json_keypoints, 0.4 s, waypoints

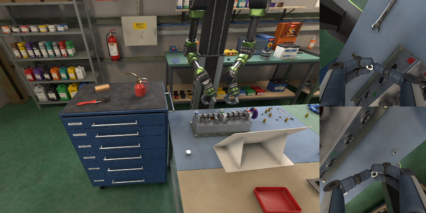R 351 -142 123, 0 0 -100, -65 -76 0, 1, tips 0 -11 128, 12 5 130, -12 9 131. L 349 51 114, 0 1 -100, 87 50 0, 1, tips 0 8 129, 12 -7 129, -12 -12 132. Base. Camera 1364 -581 802, -83 4 -56, 6 100 -2
{"right": {"points": [351.3, -142.2, 242.8, 357.9, -133.6, 122.8, 344.1, -149.7, 122.8], "thumb": [0.0, -11.1, 128.4], "index": [11.5, 5.5, 130.4], "middle": [-11.5, 9.1, 131.0]}, "left": {"points": [348.8, 50.1, 234.0, 357.8, 56.2, 114.0, 339.8, 45.9, 113.9], "thumb": [0.0, 8.4, 128.7], "index": [11.5, -7.4, 129.3], "middle": [-11.5, -11.6, 132.4]}, "base": [0.0, 0.0, 0.000]}

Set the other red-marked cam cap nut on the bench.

{"right": {"points": [305.4, -158.1, 146.6, 314.7, -152.7, 26.6, 296.5, -162.1, 26.5], "thumb": [0.0, -6.6, 126.5], "index": [11.5, 1.5, 128.4], "middle": [-11.5, 2.2, 126.9]}, "left": {"points": [305.9, 39.1, 143.4, 315.5, 40.7, 23.4, 295.9, 36.7, 23.4], "thumb": [0.0, 4.0, 126.8], "index": [11.5, -5.5, 128.8], "middle": [-11.5, -3.2, 126.9]}, "base": [0.1, 0.0, 0.000]}
